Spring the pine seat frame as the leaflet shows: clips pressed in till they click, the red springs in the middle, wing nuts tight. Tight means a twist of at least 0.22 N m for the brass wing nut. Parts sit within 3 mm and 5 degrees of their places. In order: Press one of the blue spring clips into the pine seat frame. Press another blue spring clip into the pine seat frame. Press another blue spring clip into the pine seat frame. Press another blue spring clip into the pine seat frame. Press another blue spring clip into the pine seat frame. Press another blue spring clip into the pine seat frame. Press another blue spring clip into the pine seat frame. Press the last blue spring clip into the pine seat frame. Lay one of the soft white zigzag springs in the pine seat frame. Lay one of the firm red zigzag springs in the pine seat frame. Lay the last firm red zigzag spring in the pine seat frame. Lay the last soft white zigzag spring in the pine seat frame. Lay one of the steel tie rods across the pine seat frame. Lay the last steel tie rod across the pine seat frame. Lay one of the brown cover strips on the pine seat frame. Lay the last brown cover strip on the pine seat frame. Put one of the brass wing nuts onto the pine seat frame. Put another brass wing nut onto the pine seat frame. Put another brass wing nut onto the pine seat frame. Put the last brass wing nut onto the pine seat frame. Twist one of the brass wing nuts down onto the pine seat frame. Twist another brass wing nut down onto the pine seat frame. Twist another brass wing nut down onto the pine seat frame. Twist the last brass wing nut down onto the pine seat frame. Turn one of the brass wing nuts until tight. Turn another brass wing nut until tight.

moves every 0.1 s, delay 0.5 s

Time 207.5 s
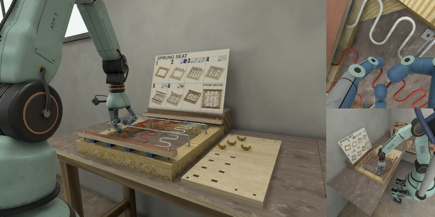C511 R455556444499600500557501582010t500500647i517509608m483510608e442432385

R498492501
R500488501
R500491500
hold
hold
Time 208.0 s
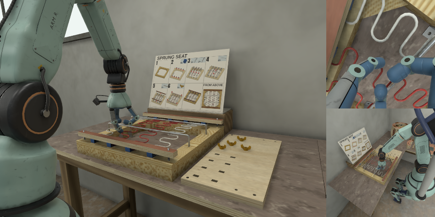C511 R456556444499600500557501582010t500500646i517509608m483510608e442431384

hold
R500493500
R500486500
R500485500
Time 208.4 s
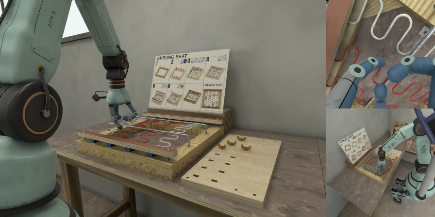C511 R455552444499600500557500582010t500500646i517509608m483510608e442430382

R500487500
R500492500
hold
hold
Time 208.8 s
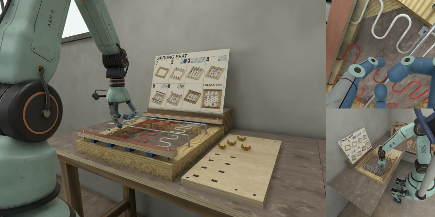C511 R455549444499600500557500582010t500500646i517509608m483510608e441430380

hold
B503503500
B512508500
B521514500
